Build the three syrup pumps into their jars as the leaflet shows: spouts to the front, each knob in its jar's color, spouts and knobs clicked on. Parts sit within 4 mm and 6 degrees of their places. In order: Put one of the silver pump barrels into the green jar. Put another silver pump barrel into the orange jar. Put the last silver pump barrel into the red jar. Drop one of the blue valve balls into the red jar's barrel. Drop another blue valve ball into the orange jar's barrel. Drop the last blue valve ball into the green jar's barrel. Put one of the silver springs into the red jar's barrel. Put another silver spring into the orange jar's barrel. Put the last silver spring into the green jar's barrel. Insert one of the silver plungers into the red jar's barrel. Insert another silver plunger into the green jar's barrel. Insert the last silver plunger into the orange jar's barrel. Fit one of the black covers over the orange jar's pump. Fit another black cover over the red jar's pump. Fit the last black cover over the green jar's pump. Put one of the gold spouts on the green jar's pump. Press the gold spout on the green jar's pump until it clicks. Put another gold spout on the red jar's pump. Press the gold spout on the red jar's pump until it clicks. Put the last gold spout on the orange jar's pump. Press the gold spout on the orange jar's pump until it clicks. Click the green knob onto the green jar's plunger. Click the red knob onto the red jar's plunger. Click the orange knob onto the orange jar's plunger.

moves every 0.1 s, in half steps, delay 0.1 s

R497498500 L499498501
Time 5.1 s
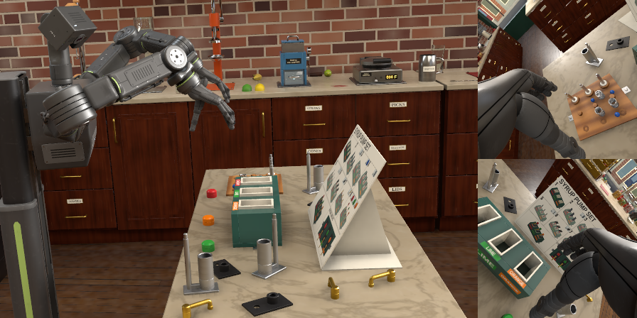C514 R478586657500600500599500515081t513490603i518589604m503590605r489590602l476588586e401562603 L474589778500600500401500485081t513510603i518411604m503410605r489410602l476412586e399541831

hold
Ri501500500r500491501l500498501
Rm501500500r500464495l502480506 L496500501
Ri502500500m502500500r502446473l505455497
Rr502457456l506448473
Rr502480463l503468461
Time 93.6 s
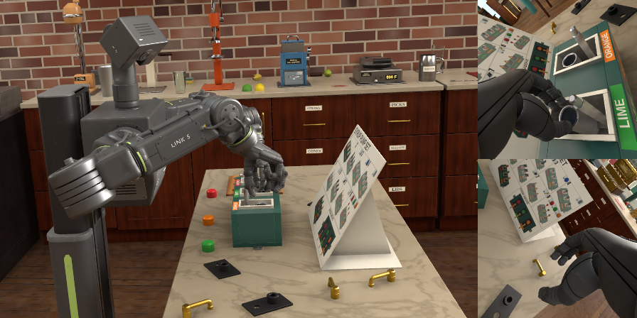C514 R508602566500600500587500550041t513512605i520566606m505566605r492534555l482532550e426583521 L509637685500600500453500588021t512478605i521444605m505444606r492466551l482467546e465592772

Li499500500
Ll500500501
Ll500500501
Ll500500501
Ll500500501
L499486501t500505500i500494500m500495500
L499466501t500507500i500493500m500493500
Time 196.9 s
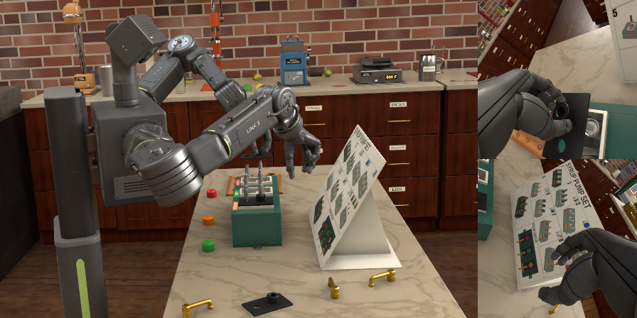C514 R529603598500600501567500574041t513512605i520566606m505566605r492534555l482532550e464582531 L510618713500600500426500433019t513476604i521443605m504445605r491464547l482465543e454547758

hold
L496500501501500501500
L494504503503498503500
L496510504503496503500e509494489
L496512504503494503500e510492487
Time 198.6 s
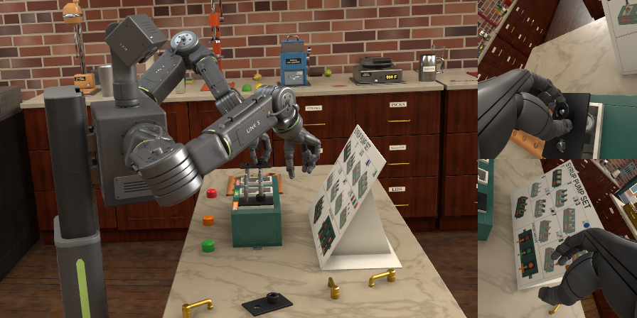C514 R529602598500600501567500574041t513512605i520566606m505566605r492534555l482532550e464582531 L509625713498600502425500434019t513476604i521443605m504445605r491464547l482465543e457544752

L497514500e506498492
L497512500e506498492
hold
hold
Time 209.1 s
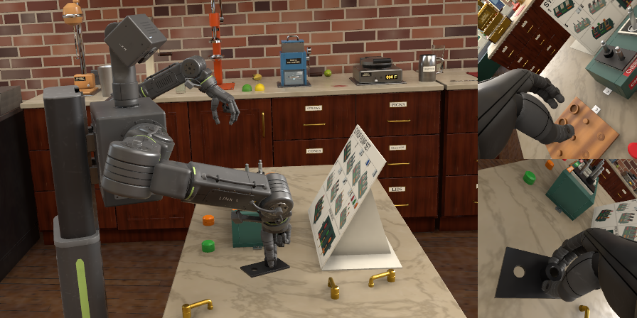C514 R510643581500600499507501600020t512522604i520555605m505553605r491536547l482535543e447578529 L483603758500600500404500527033t512483605i520438605m505438605r492466555l482467550e396591781

R495444633503516500500
R495446633503516500500
R495448633501516499500
R495448636503516500500
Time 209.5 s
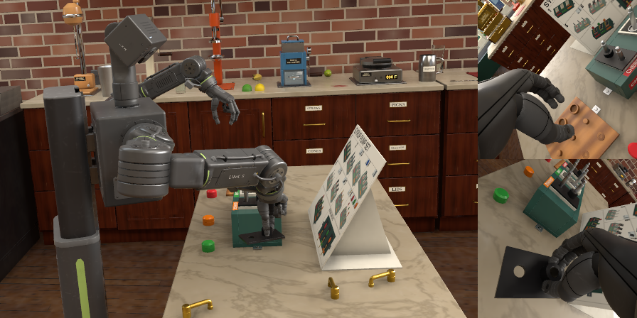C514 R510634602500600498516502599020t513522604i520555605m505553605r491536547l482535543e455580529 L483603758500600500404500527033t512483605i520438605m505438605r492466555l482467550e396591781

R495450636503516500500
R495448636503516500500
R496448634501516499500e643556559
R496448634501516499500e650550578
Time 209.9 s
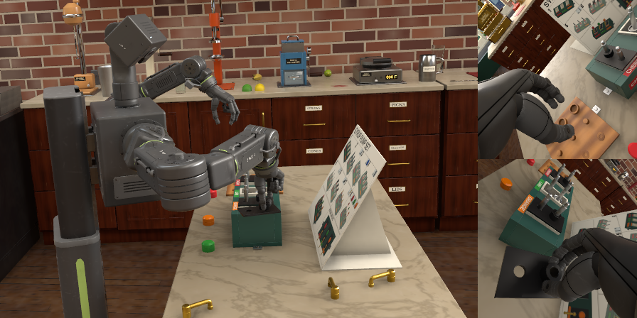C514 R509627622499600498524502597020t513522604i520555605m505553605r491536547l482535543e470587533 L483603758500600500404500527033t512483605i520438605m505438605r492466555l482467550e396591781

R495448633501516499500e651536602
R493448634501516499500e645520616
R493448634503516500500e631488627
R493450634503516500500e611454629 Le500500500
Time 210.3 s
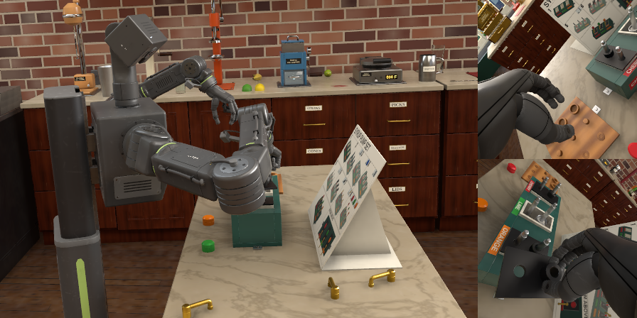C514 R509619644499600499533502595020t513522604i520555605m505553605r491536547l482535543e495594548 L483603758500600500404500527033t512483605i520438605m505438605r492466555l482467550e396591781

R493454629501516499500e590426625
R493458626501514499500e568408626
R495468622501514499500e549402620
R495480616501514499500e533408618
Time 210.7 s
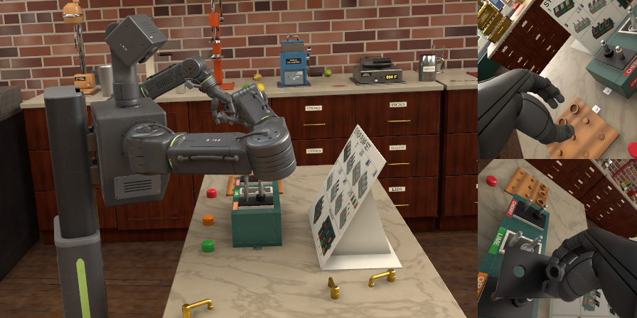C514 R509611666499600499540501591020t513522604i520555605m505553605r491536547l482535543e512584570 L483603758500600500404500527033t512483605i520438605m505438605r492466555l482467550e396591781

R497504603501514499500e522432606
R497528586501512499500e518466591
R498544555e513498560
R498548527e511518528
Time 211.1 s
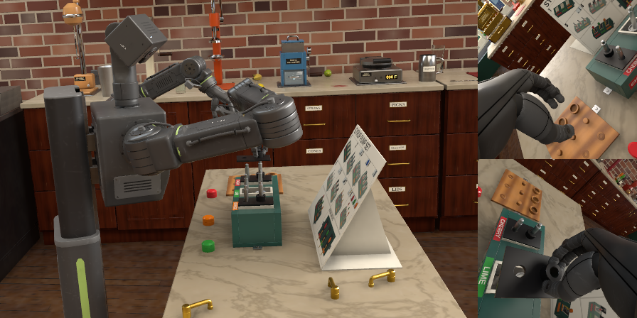C514 R508612683500600498547502588020t513522604i520555605m505553605r491536547l482535543e517572588 L483603758500600500404500527033t512483605i520438605m505438605r492466555l482467550e396591781

R498536507e507520507
Re503510500
hold
hold
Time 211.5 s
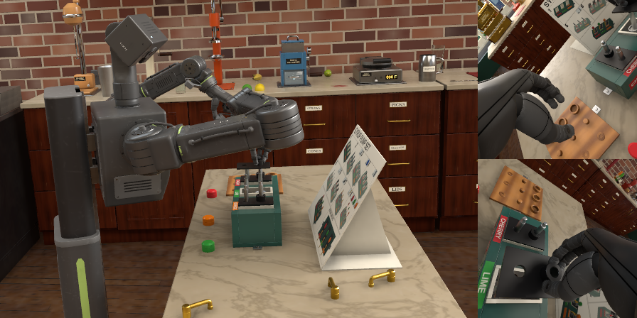C514 R508618686500600499548501588020t513522604i520555605m505553605r491536547l482535543e518574592 L483603758500600500404500527033t512483605i520438605m505438605r492466555l482467550e396591781

R500500497
hold
R501502496500498500500
R503504497500494500500
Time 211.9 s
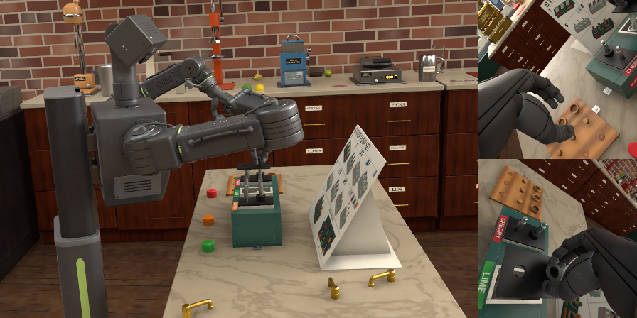C514 R508618686500600499548501588020t513522604i520555605m505553605r491536547l482535543e518574592 L483603758501600500404501527033t512483605i520438605m505438605r492466555l482467550e396591781

R506508500499490501500
R506510500
R503512500
R500512497499498499500
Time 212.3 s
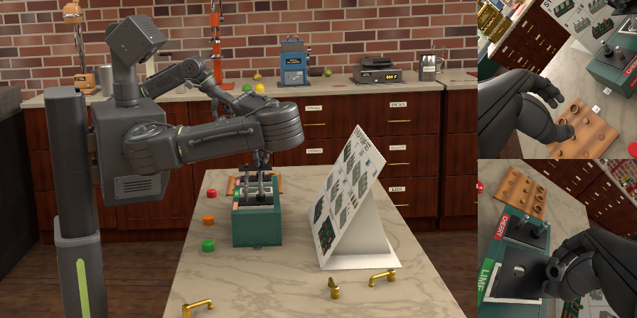C514 R509620686499600498544502590020t513522604i520555605m505553605r491536547l482535543e518575592 L483603758501600500404500527033t512483605i520438605m505438605r492466555l482467550e396591781

R499514496
R497514497
R497514497
R499514499
